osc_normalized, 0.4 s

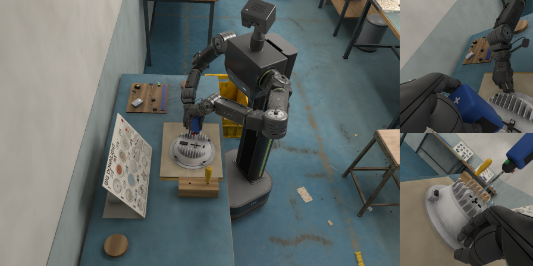R 352 -65 29, 12 23 -97, 45 86 26, 10, tips 12 26 105, 20 49 105, 5 48 105, -9 34 56, -18 33 50. L 406 67 257, -3 1 -100, -34 94 2, 36, tips 12 -15 104, 21 -64 105, 6 -64 105, -9 -36 47, -18 -35 43. Base. Camera 1035 1028 1410, -38 -56 -74, -86 51 5

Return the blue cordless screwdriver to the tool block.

[0.055, -0.210, 0.268, -0.044, 0.029, -0.132, 0.86, 0.001, 0.010, -0.003, 0.000, 0.000, 0.000, 0.000, 0.000, 0.000, 0.000, 0.000, 0.000, 0.000, 0.000, 0.000, 0.263, 0.349, 0.157, -0.004, 0.012, 0.392, 0.48, 0.009, -0.004, 0.003, -0.003, 0.007, -0.002, 0.000, 0.000, 0.000, 0.000, 0.000, 0.000, 0.000, 0.000, 0.000, 0.000, 0.000, 0.000]
